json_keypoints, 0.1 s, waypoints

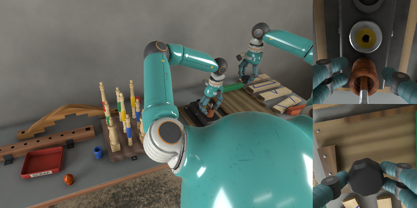R 551 -263 206, 0 0 -100, 99 12 0, 37, tips 0 -28 145, 12 27 146, -12 27 146. L 460 -60 98, 1 0 -100, 24 -97 1, 42, tips 0 30 146, 12 -29 147, -12 -29 146. Base. Camera -301 307 742, 79 -10 -61, -13 -99 0
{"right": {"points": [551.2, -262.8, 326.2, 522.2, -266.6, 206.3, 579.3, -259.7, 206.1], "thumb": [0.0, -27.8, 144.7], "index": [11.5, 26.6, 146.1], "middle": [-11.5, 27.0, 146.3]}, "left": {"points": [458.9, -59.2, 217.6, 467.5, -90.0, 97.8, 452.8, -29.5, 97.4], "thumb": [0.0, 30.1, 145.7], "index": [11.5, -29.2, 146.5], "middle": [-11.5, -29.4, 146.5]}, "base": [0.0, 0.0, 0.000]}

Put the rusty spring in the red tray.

{"right": {"points": [551.7, -262.7, 326.5, 529.8, -266.2, 206.6, 572.5, -260.9, 206.4], "thumb": [0.0, -1.8, 134.7], "index": [11.5, 6.0, 139.5], "middle": [-11.5, 5.0, 139.3]}, "left": {"points": [454.3, -58.9, 216.7, 461.5, -87.0, 97.1, 449.3, -32.9, 96.5], "thumb": [0.0, 27.3, 145.6], "index": [11.5, -26.3, 146.5], "middle": [-11.5, -25.6, 146.5]}, "base": [-0.5, -0.3, 0.000]}
